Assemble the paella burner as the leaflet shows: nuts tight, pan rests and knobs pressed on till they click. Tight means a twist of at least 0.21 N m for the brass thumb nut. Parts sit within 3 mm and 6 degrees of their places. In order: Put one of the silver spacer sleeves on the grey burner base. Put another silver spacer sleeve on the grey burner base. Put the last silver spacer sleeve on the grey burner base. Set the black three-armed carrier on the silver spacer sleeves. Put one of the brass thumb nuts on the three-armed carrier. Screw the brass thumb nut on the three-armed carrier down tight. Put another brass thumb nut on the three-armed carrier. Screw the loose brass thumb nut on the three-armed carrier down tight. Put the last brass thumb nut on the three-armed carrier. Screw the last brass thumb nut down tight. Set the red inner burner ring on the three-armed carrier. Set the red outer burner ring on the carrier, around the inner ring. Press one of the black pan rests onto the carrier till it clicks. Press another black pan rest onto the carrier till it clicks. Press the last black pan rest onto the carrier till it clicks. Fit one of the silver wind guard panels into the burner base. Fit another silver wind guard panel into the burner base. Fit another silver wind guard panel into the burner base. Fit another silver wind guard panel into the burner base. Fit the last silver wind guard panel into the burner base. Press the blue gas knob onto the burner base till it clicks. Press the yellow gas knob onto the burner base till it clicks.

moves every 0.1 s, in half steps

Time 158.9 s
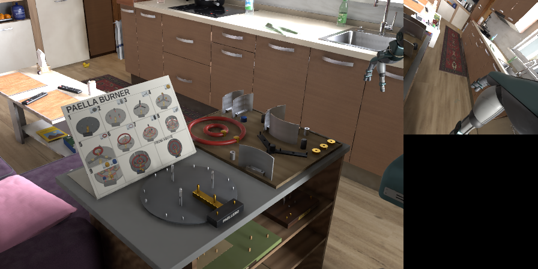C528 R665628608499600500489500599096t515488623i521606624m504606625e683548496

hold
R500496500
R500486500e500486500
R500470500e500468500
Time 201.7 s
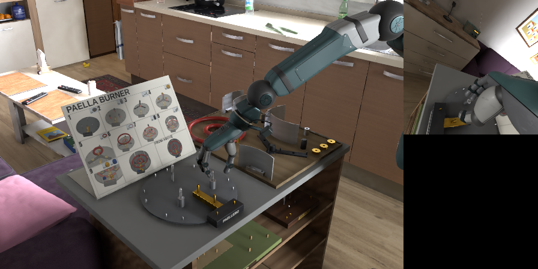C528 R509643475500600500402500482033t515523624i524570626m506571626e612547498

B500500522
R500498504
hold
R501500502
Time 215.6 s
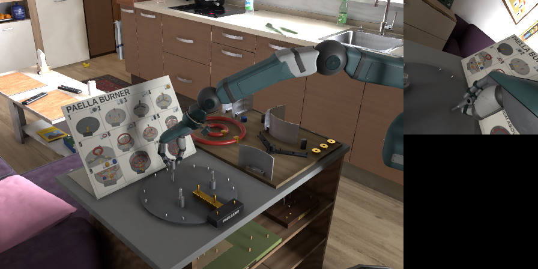C528 R476662522501600500400501505011t515534625i525562626m507559625e587577520

R501510502
R502512499
R502512499
R500512500
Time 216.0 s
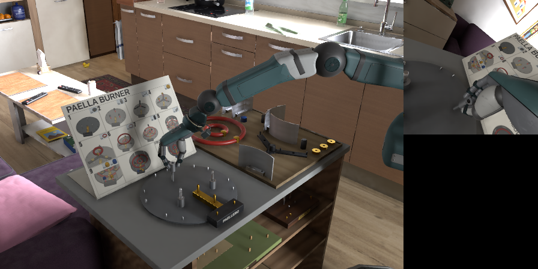C528 R476665522500600500400500505011t515534625i525562626m507559625e587579520

R501512502
R501512502t504515495i497489496
R501510502
R502512499
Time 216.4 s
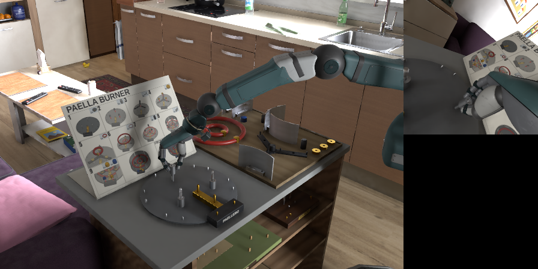C528 R476667522501600500400501505011t516534625i524562626m507559625e586580521

R502512499
R500512500
R500512500
R500512500
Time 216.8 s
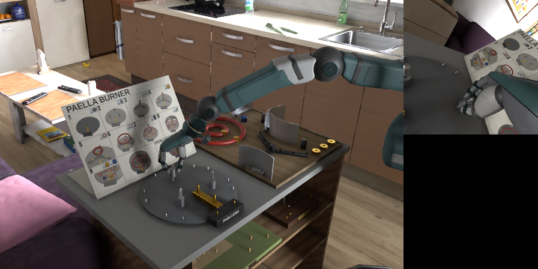C528 R476670522501600500400501505011t516534625i524562626m507559625e586582521

R500510500
R501510502t501515495m500496498
R503510501
R502512499
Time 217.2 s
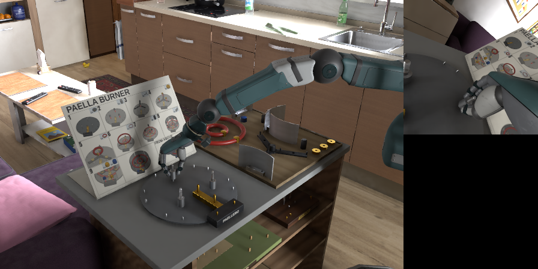C528 R476672522500600500400500505011t515535625i524562626m507559625e586583521

R502512499
R500512500
R501512502
R501510502
